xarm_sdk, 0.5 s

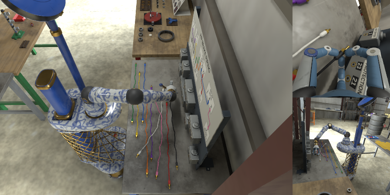R 603 245 82, 7 79 -61, 89 24 40, 15, tips 0 -16 132, 15 10 131, -11 7 132. Base. Camera 475 -745 1305, -4 59 -81, 100 3 -3
arm.set_servo_cartesian([603.5, 244.6, 82.0, 147.1, -43.1, 128.7])
arm.set_gripper_position(91)
arm.move_thumb(0.0, -15.7, 132.2)
arm.move_index(15.3, 9.6, 131.0)
arm.move_middle(-11.1, 7.0, 132.5)
base.move(0.0, 0.0, 0.0)

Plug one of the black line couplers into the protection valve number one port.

arm.set_servo_cartesian([600.5, 259.5, 127.8, 150.2, -40.8, 105.3])
arm.set_gripper_position(0)
arm.move_thumb(0.0, -13.0, 131.1)
arm.move_index(16.2, 9.0, 130.9)
arm.move_middle(-9.1, 3.0, 129.5)
base.move(0.2, 0.2, 0.0)
